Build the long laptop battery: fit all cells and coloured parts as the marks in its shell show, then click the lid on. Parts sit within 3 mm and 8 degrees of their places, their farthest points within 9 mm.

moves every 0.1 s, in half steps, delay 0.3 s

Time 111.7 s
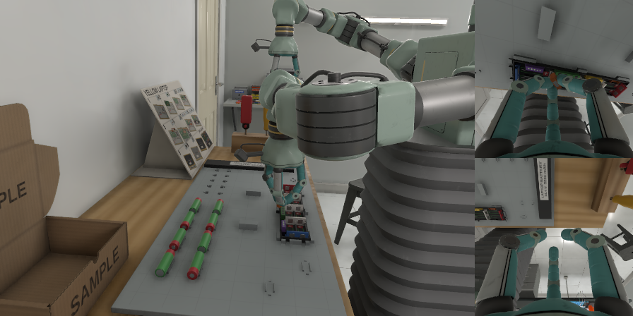C516 R538517551500600500558500581028t500478647i520511647m481511647e601471580 L529571442509599511428499569004t500513646i506494643m494494643e530516369

L520512619499440484500
L516514596498452487500
L512510561499468492500i491508493m509508493
L508504534501482496500
Lt500488494
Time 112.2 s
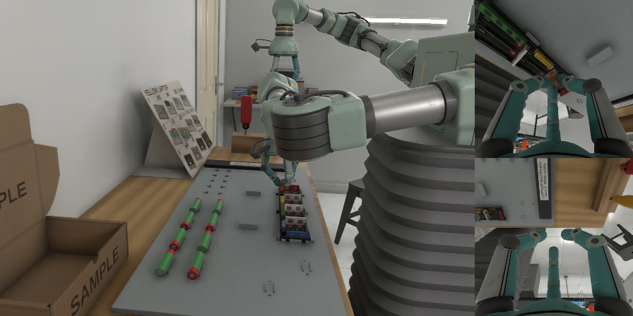C516 R538517551500600500558500581028t500478647i520511647m481511647e600471580 L534573474515597516404511524004t500513646i506494643m494494643e530524396

hold
hold
hold
L502498498
hold
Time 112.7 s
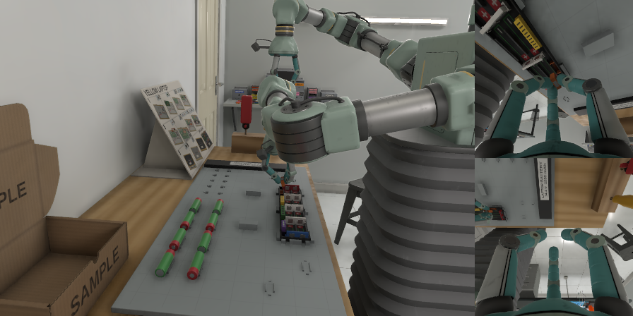C516 R538517551500600500558500581028t500478647i520511647m481511647e600471580 L535575480516597518402514513004t500514646i506494643m494494643e530525400

Lm509508494
hold
hold
hold
L501504496i491508494
L499510494500498498500
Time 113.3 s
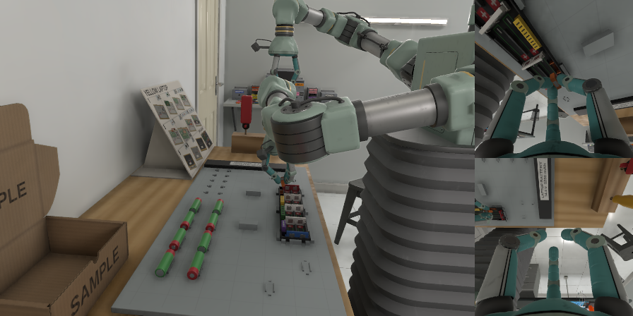C516 R538517551500600500558500581028t500478647i520511647m481511647e600471580 L535575480516597518402514514004t500514646i506494643m494494643e530526400

L499516494
L499516494
L501514496i492508494m508508494
L503512496
L500508498t500489494
L499506496
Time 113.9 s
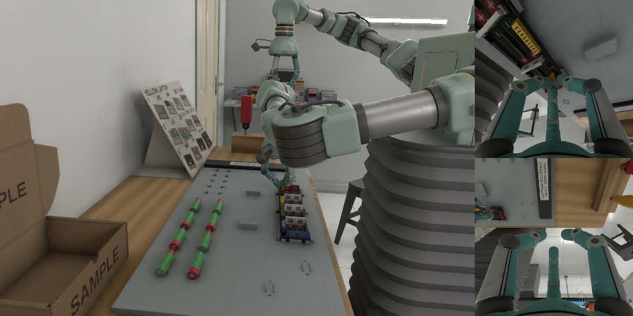C516 R538517551500600500558500581028t500478647i520511647m481511647e600471580 L535578480517597518402515513004t500514646i506494643m494494643e531528399

L497502495498500500500
L497500493492500501500
L498500500477500502500t500488494
L499498506464500506500
L501500508461500511500
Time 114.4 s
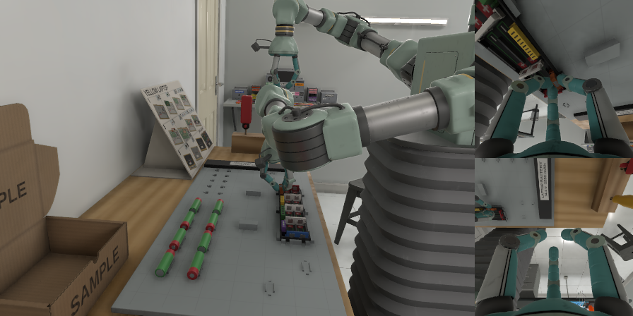C516 R538517551500600500558500581028t500478647i520511647m481511647e600471580 L534580479517597517402515513004t500514646i506494643m494494643e531528399

L503502507468500519500
L508504501489500529500
L513506496508500536500
L513504494515502529500
hold
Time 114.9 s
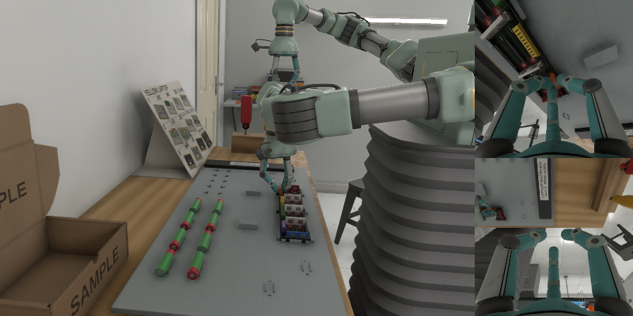C516 R538517551500600500558500581028t500478647i520511647m481511647e600471580 L534581480510599494401510509004t500514646i506494643m494494643e531519413

hold
hold
hold
Li492508494m508508494
Lt500493496i497505497m503505497
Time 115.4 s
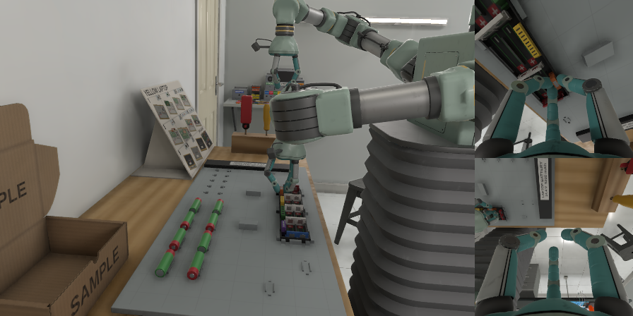C516 R538517550500600500558500581028t500478647i520511647m481511647e600471580 L535581480494600500401494510004t500513646i506494643m494494643e531520410

Lt500502499i506500501m494500501
Lt500508501i513496503m487496503
Lt500509501i513495504m487495504
Lt500507501i513494504m487494504
L503500496t500502501i511495504m489495504
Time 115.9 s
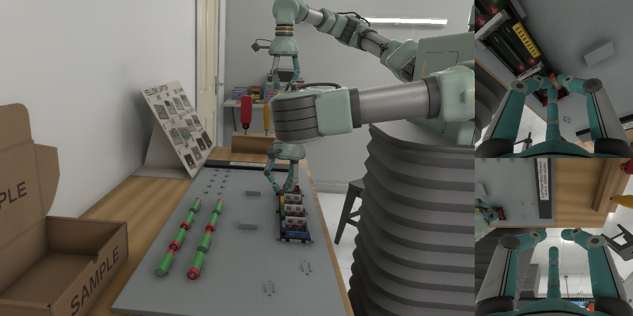C516 R538517551500600500558500581028t500478647i520511647m481511647e600471580 L535581480494600500401494510008t500516645i508493643m492493643e531520410

Li510495503m490495503
Lt500499500i509495503m491495503
Li504498501m492495503
L503500496m497498501
L503488496i503499501m497499501
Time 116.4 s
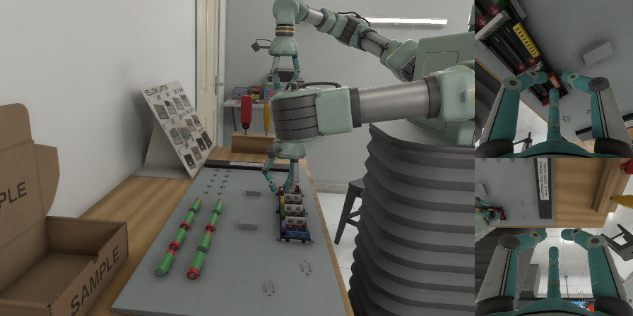C516 R538517551500600500558500581028t500478647i520511647m481511647e600471580 L535581480494600500401494510029t500523647i521488647m481490646e530520410

L503474496m498499501
L500454498i502499501m499500501
L495444495i498501500m503501500
L476452486i497502499m504502499
L450468473500500498500
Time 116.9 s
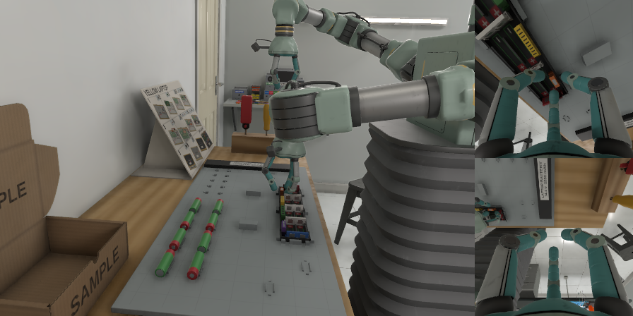C516 R538517551500600500558500581028t500478647i520511647m481511647e600471580 L535579480494600500401495510034t500522647i523487647m477487647e530517410

L414484458i498501499
L386492445501500496500
L363496433501500496500
L354498430501500496500e496494465
L352502429501500496500
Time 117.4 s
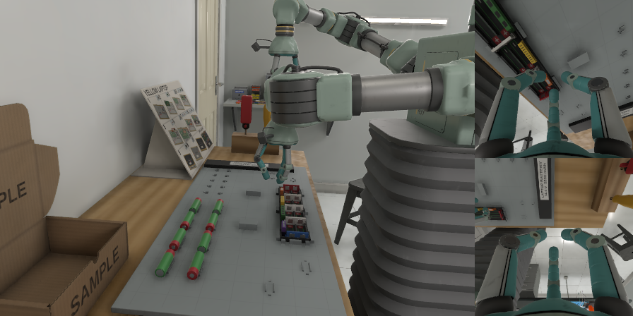C516 R538517551500600500558500581028t500478647i520511647m481511647e600471580 L524571475495600500401495510029t500522647i520489647m480489647e528511403

L358506430
L379510440498500498500
L401512450
L436510469500500500500
L465506480
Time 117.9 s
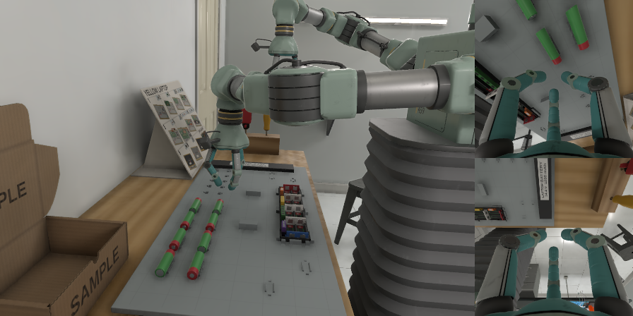C516 R538517551500600500558500581028t500478647i520511647m481511647e601471580 L491572460500600500401499510029t500522647i520489646m480489647e527509399

hold
hold
hold
hold
hold
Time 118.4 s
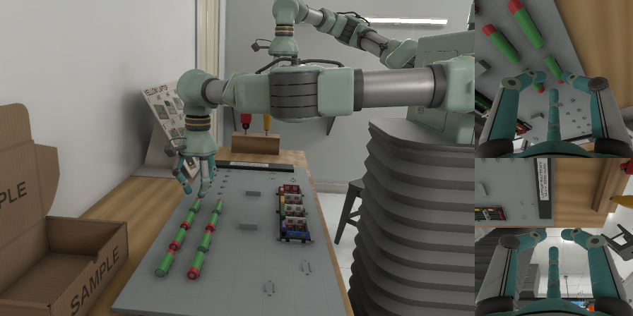C516 R538517551500600500558500581028t500478647i520511647m481511647e601471580 L479574454500600500401500510029t500522647i520489646m480489647e528509402

Lt500504500i503498500m497498500
hold
Lm497498500
hold
hold
hold
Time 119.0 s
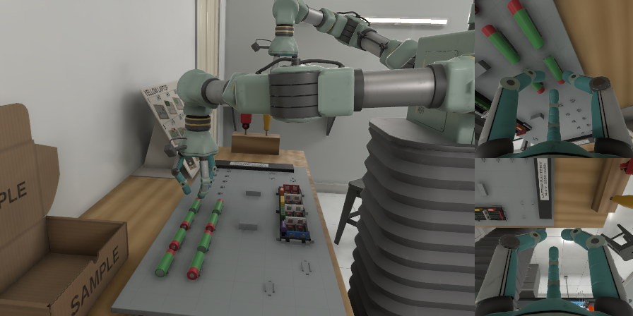C516 R538517551500600500558500581028t500478647i520511647m481511647e601471580 L480574454500600500401500510035t500526647i522487646m478487647e528509402

hold
hold
L503496496
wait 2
L505510495
L505524493
L505536493
L505538495
L505532497
L504524499
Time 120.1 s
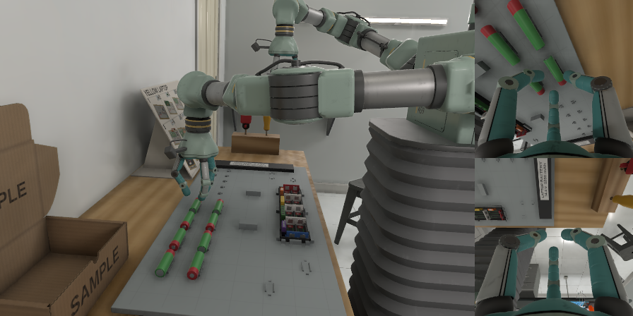C516 R538517551500600500558500581028t500478647i520511647m481511647e601471580 L480577454500600500401500510036t500526647i523487646m477487647e528511401

hold
hold
hold
L502498498t500495500i497502500m504502500
Li496502500m505503500
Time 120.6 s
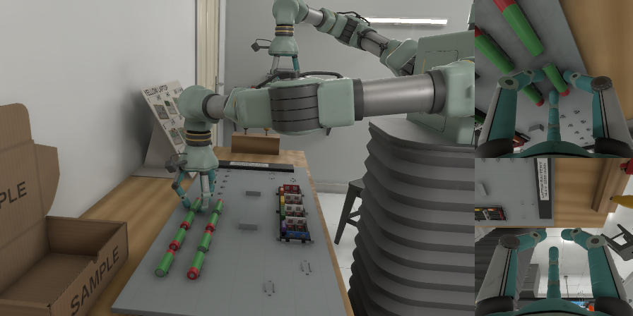C516 R538517551500600500558500581028t500478647i520511647m481511647e601471580 L480583454500600500401500510036t500526647i523487646m477487647e528515402

Lt500495500i496502500
Lt500495500i496502500m505503500
Lt500500499i496502500
Lt500497499i498501499m503502499
L503494496t500493497i494504497m507505496
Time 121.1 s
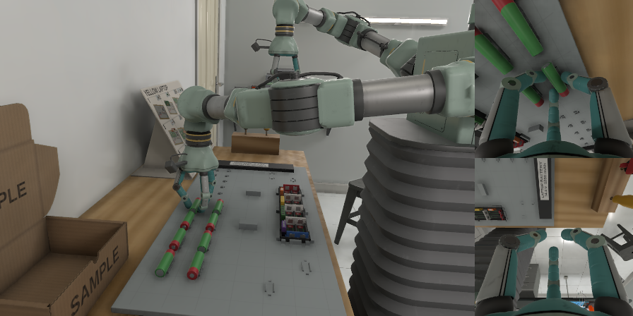C516 R538517551500600500558500581028t500478647i520511647m481511647e601471580 L480583454500600500401500510027t500521647i519489647m482489647e528515403

L503490496t500492497i493504496m508505495
L503476496t500491497i493505497m508506496
L503464496t500491497i494506497
L505448497t500489496i495506497m505507497
L511440496500500502500t500488495i496507497
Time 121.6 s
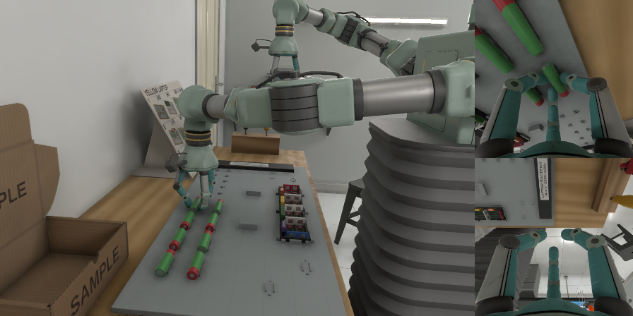C516 R538517551500600500558500581028t500478647i520511647m481511647e601471580 L480582454500600500401500510018t500520646i513490645m488491645e528514402

L532448493499500504500i493507496m508507495
L557466490501500506500
L584486484502500511500
L601496479502500513500m504507497e502520417
L618502476502500514500t500489495i497505497m502506498
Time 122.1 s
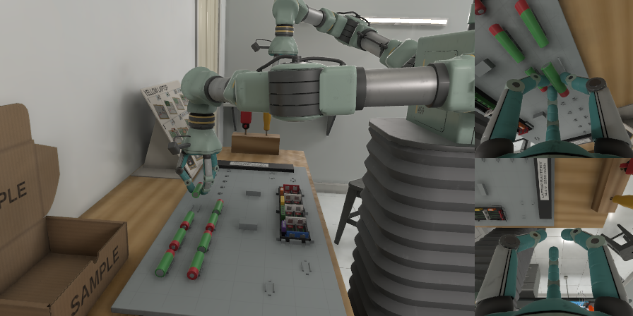C516 R538517551500600500558500581028t500478647i520511647m481511647e601471580 L484572453498600500401498510014t500520647i510491644m492491643e527508396

L632502476501500516500t500490496i498505498
L644502477503502519500i499505499m501506499
L655508474503502519500
L651514474503500519500i499505498
L632516476501500516500t500491496i500505498m500506498
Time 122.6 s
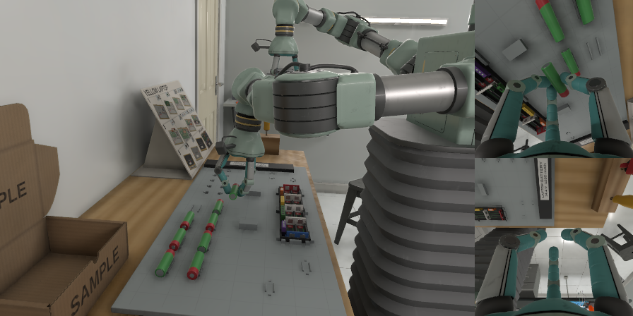C516 R538517551500600500558500581028t500478647i520511647m481511647e601471580 L510572449485599501402485510014t500520647i509491643m492491643e528511378

L603516481502500513500e498506510
L567512489i500505499e497496516
L536506492500500502500t500490496i499506499e497492508
Lt500489495i498506498m502507498
L507498497
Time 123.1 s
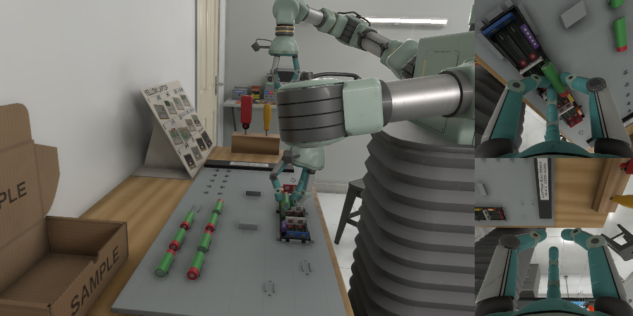C516 R538517551500600500558500581028t500478647i520511647m481511647e600471580 L536575444473596503404473510014t500520647i509491643m492491643e528513377

hold
Lm501507498
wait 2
Li499506498
L500498498
hold
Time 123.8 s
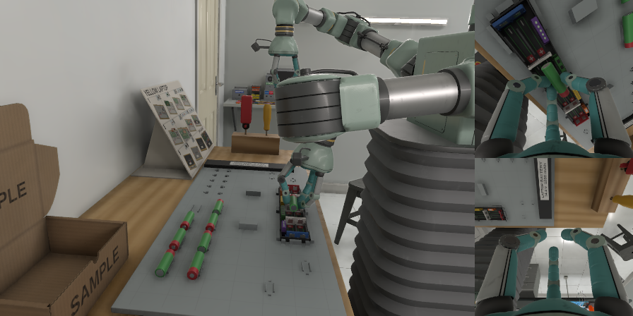C516 R538517551500600500558500581028t500478647i520511647m481511647e600471580 L538576444473596502404473510013t500520647i509491643m492491643e528512378

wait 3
L502498498i500507498
hold
hold
L502504498502500502500
L503512496504498503500t500488495i499507499m501508498
L505518497504498501500
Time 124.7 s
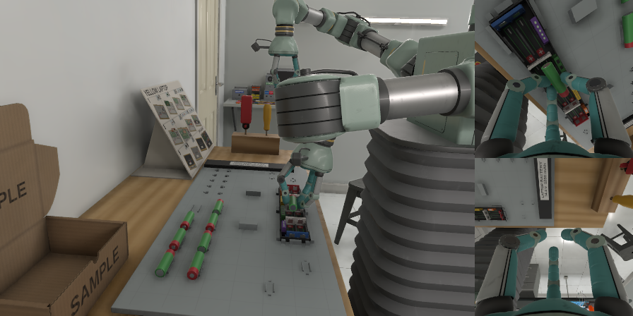C516 R538517551500600500558500581028t500478647i520511647m481511647e600471580 L537576444473596502404473510014t500520647i510492643m492491643e528512378

L503518496i498507498e501506494
L501514496i499507498e500496500
L501508496e498490500
Lt500489495i500506499m499507499e500494502
L503502496i501506499
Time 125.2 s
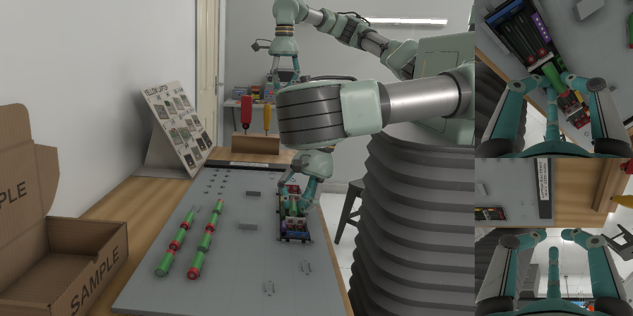C516 R538517551500600500558500581028t500478647i520511647m481511647e600471580 L538580444472596504404472508013t500520647i509492643m492492643e528514377

hold
Lt500489495
hold
L502498498500500500500
hold
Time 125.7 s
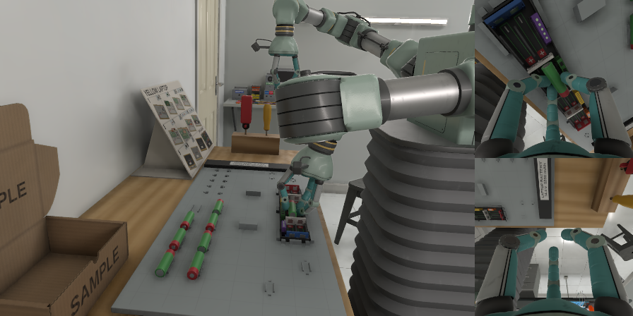C516 R538517551500600500558500581028t500478647i520511647m481511647e600471580 L537580444472596504405472509014t500520647i510492644m492492643e528513377

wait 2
Lt500490496i499504499m501504499
Lt500496498i500502499m500503499
L503500496t500501500i501500500m499500500
L503502496t500502500i502499500m498499500
Lt500503500i503499500m497499500
Lt500504500i504498500m496498500
Lt500506500i508497502m491497502
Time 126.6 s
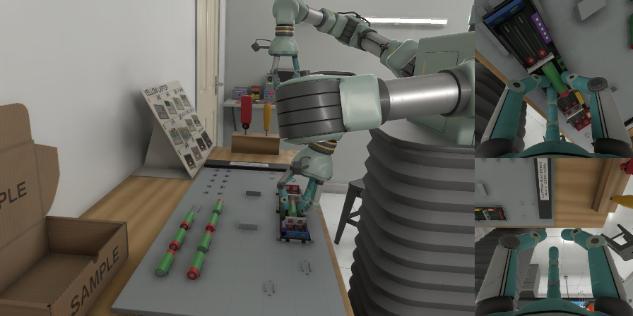C516 R538517551500600500558500581028t500478647i520511647m481511647e600471580 L538580444472596504405471509016t500522647i510491644m491491643e528513377

Li509497503m490497503
Lt500504500i508498502m491498502
Lt500501500m494499502
Lt500498500i506499501
Li506499502m495499502
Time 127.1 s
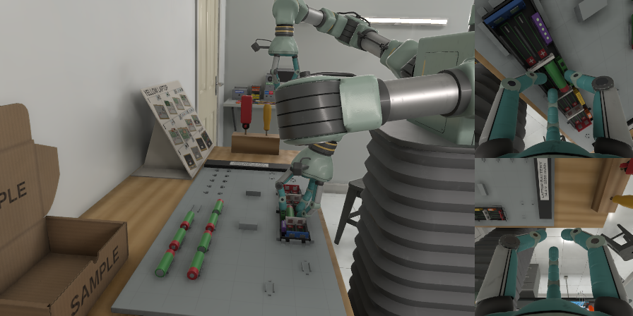C516 R538517551500600500558500581028t500478647i520511647m481511647e600471580 L538580444472596504404472509033t500529647i518488645m481488645e528513377

L502498498i506498502
L500490498i506498502m494498501
L500478498i506498502
L500462498i506498501m495498501
L496450499500500500500i501500500m499500500
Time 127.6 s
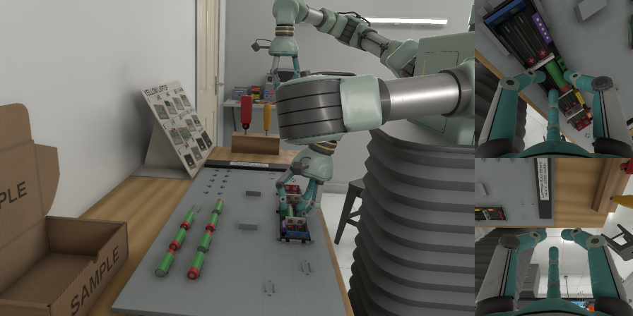C516 R538517551500600500558500581028t500478647i520511647m481511647e600471580 L538580444472596504404472509035t500527647i521487646m479487646e528513377

L477456502499500496500i498501499m502501500
L452468508499500492500i497501499
L414484515499500484500
L382492522498500479500
L363498527496502475500
